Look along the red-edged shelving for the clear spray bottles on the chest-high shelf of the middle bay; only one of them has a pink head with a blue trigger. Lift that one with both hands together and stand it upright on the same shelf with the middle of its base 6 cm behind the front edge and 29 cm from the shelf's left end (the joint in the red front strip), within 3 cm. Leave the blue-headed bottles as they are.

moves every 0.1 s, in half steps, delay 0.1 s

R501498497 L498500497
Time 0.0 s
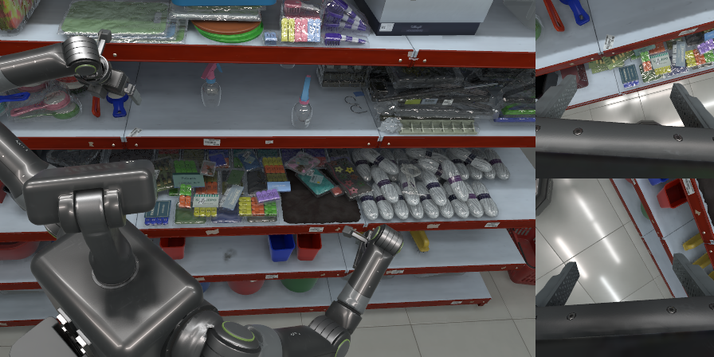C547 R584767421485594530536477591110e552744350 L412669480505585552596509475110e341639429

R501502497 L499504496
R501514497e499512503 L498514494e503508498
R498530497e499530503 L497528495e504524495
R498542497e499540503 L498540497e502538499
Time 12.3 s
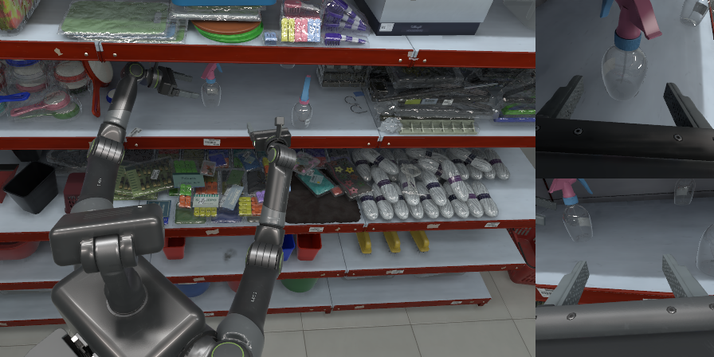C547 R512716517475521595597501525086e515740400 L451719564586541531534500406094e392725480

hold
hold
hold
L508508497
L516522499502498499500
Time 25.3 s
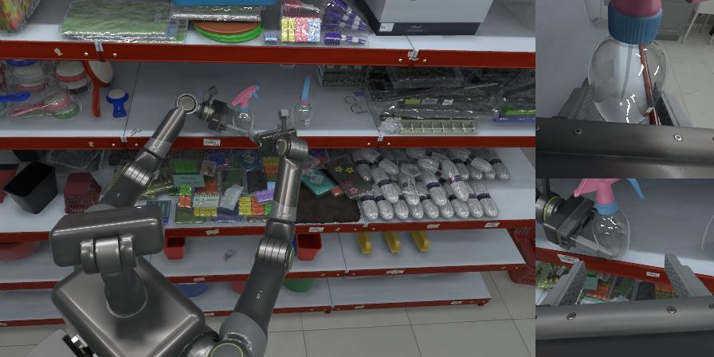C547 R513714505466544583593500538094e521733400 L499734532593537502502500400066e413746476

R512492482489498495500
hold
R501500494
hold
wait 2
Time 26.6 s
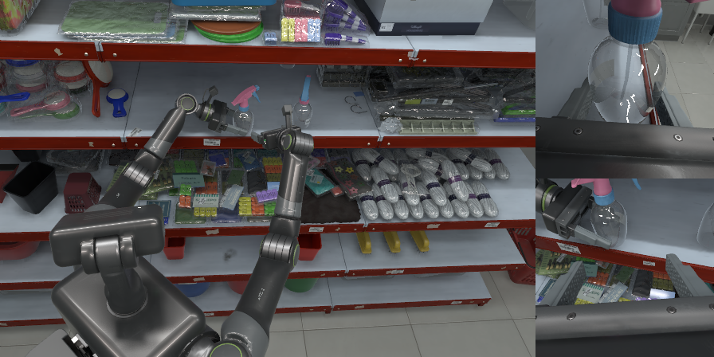C547 R516713503466550580592500539094e523729400 L499734532593537502502500400066e413746476

L451504509498480501500
L435504511498474501500
L427504511500474500500
L427504511500474500500
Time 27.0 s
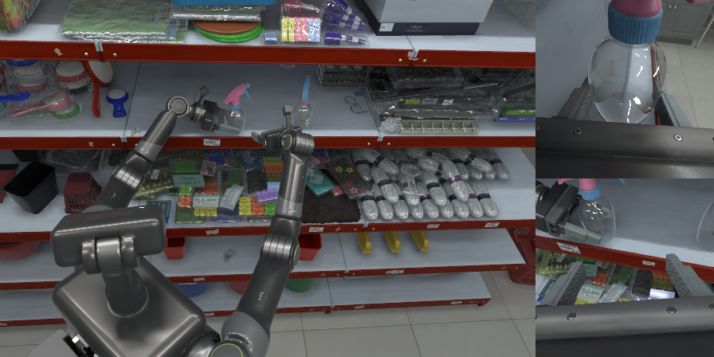C547 R516713503466550580592500539094e523729400 L489734535592537514515500401066e402749475

R502500496 L430504514499478503500
L434504514499484503500
L452504511
L470504506498496501500
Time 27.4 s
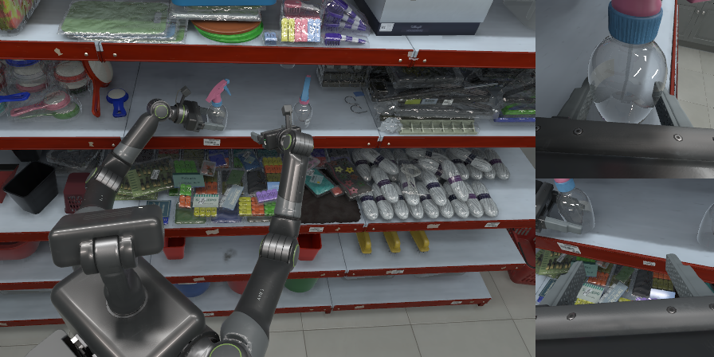C547 R516713503466550580592500539094e524729400 L474734538588537528530500405066e386750472

R501498497 L485504503
hold
hold
hold
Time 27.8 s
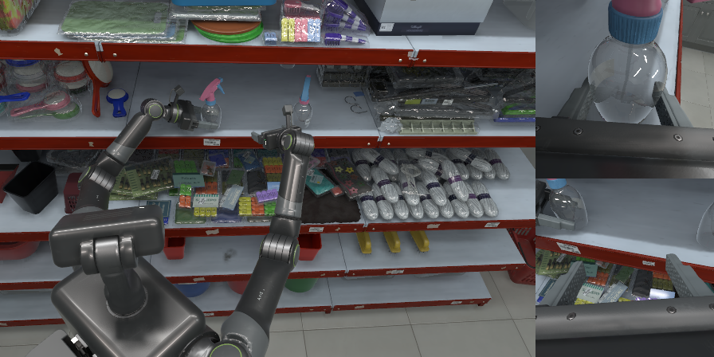C547 R516713503466550580592500539094e524729400 L470734539588537530532500405066e383749472

L501498497500500500500
hold
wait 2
L501498494
hold
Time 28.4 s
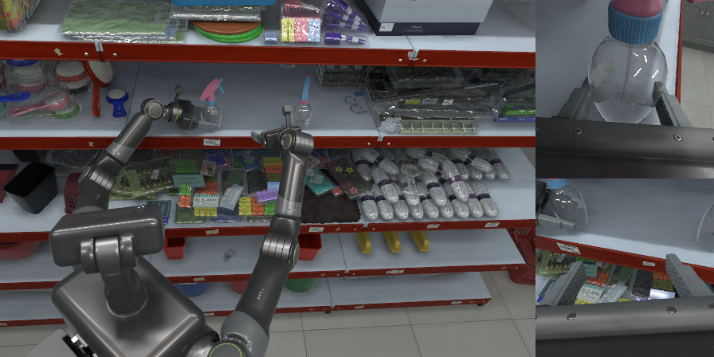C547 R516713503466550580592500539094e524729400 L470734539588537529532500405066e383749472

hold
hold
L499498496500500500528
hold
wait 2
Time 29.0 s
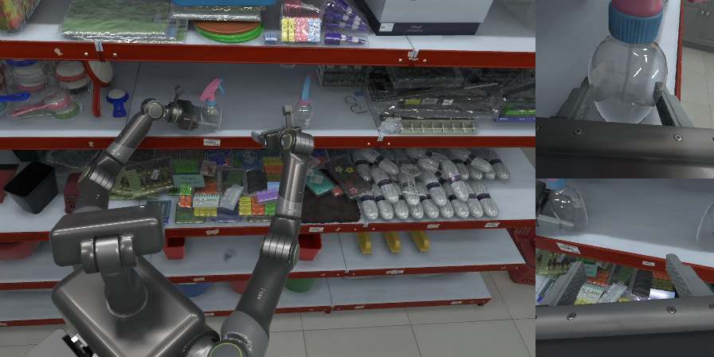C547 R516713503466550580592500539094e524729400 L470734539588537529532500405076e383749472

L501496497
hold
L497496495
L485496493499498503500
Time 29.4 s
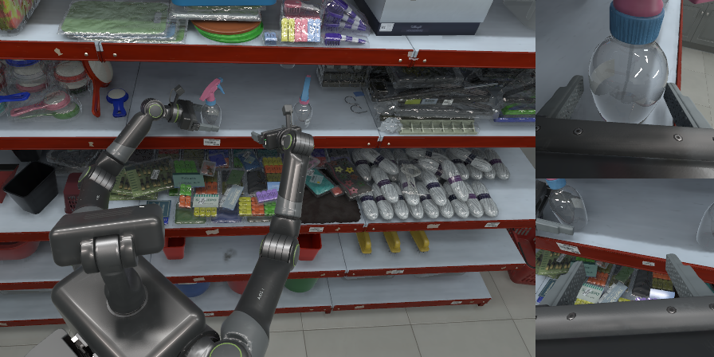C547 R516713503466550580592500539094e524729400 L470734539588537529532500405094e383749472

L473496489
L460490484
L450484481499500503500
L446476478
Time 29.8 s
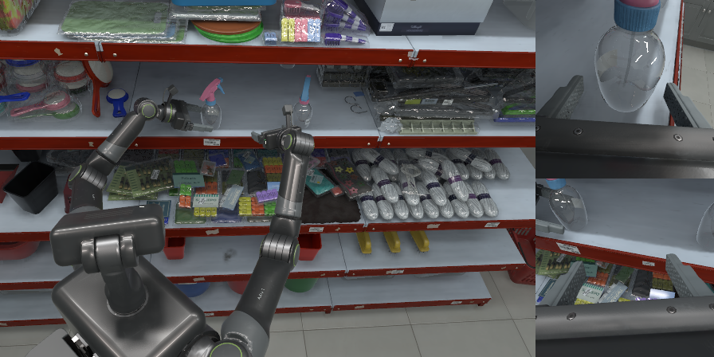C547 R516713503466550580592500539094e524729400 L463733537587539530533500406094e376747470

L447470476498500504500
L444464475498500504500
L440464476499500503500
L436468474499500503500
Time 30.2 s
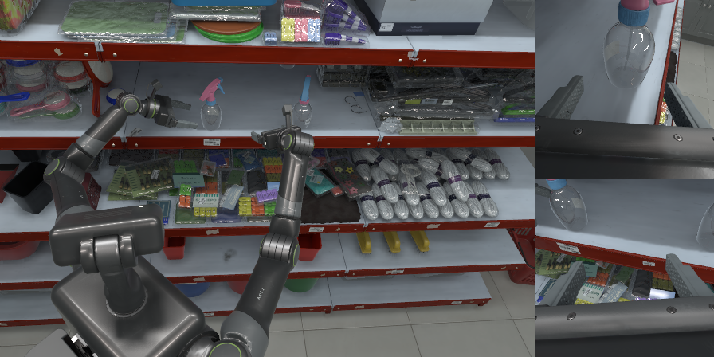C547 R516713503466550580592500539094e524729400 L451726533586541530533500406094e362737467

L436474474
L451482478
L470490484
L486494490
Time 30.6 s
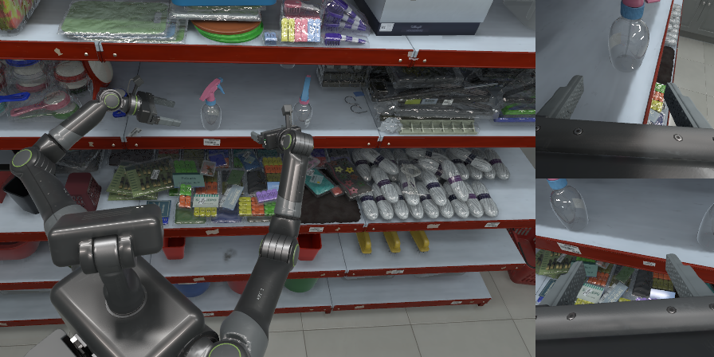C547 R515713503466550580592500539094e524729400 L439721529585542530533500406094e348721459

hold
hold
hold
hold
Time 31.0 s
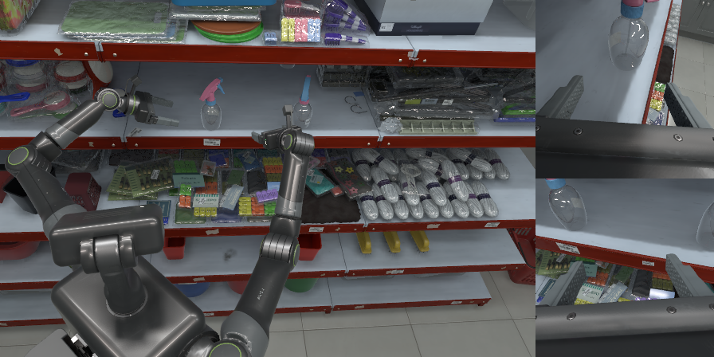C547 R516713503466550580592500539094e524729400 L439721529586542530533500406094e346718458

hold
L495498493
L494500495
hold
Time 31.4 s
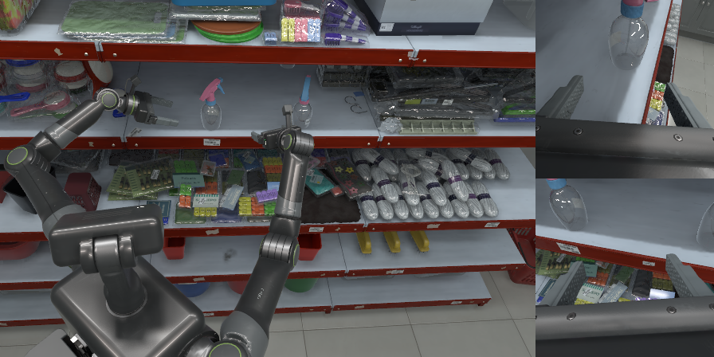C547 R516713503466550580592500539094e524729400 L438721529585542530533500406094e346718458

L498498494
hold
hold
hold
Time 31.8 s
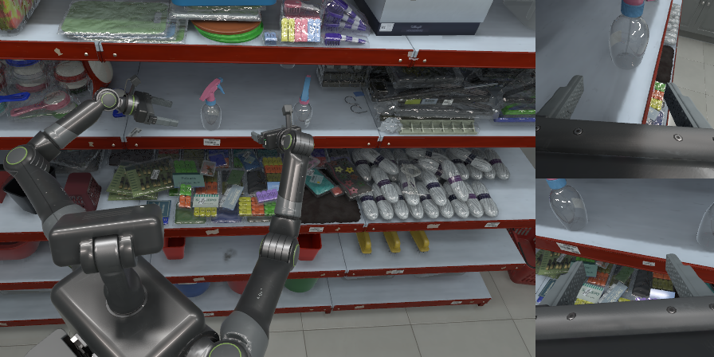C547 R516713503466550580592500539094e524729400 L438721529585542530533500406094e345717457

hold
hold
hold
hold
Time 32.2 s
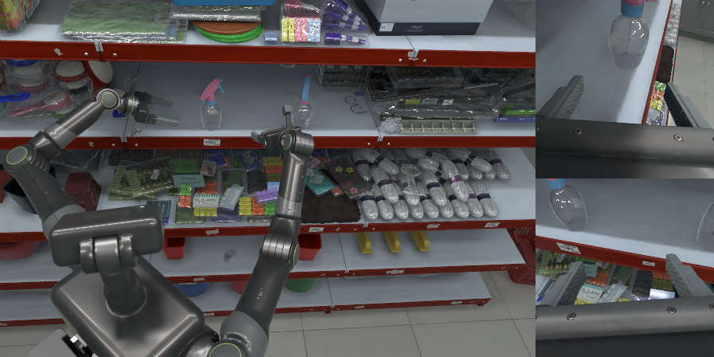C547 R516713503466550580592500539094e524729400 L438721529585542530533500406094e345717457

done
